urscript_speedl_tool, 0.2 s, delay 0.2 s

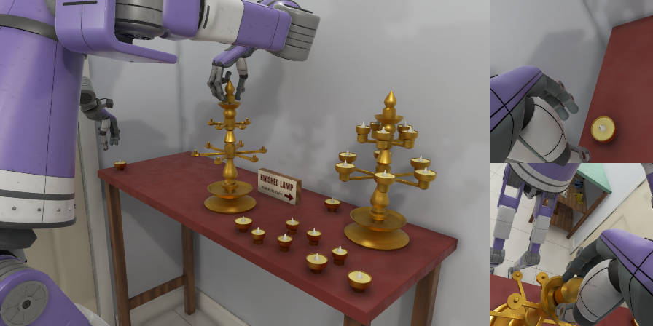R -38 130 1043, -1 100 -1, -90 -1 -43, 27, tips 15 25 124, 24 68 125, 6 68 125, -10 40 66. L -457 332 1334, 1 100 4, -13 4 -99, 46, tips 15 -16 125, 24 -78 125, 6 -77 125, -10 -40 66. Base. Camera 431, 0 29 96, 100 -1 0

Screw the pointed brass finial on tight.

speedl(in_tool([0.000, 0.000, 0.000, 0.00, 0.00, 0.00]), a=5) # right
rq_move(239) # right
set_thumb([0.002, 0.020, -0.008]) # right
set_index([0.001, -0.010, -0.002]) # right
set_middle([0.000, -0.008, -0.005]) # right
set_ring([0.000, 0.000, 0.000]) # right
speedl(in_tool([0.000, 0.000, 0.000, 0.00, 0.00, 0.00]), a=5) # left
rq_move(133) # left
set_thumb([0.000, 0.000, 0.000]) # left
set_index([0.000, 0.000, 0.000]) # left
set_middle([0.000, 0.000, 0.000]) # left
set_ring([0.000, 0.000, 0.000]) # left
set_base([0.000, 0.000, 0.00])
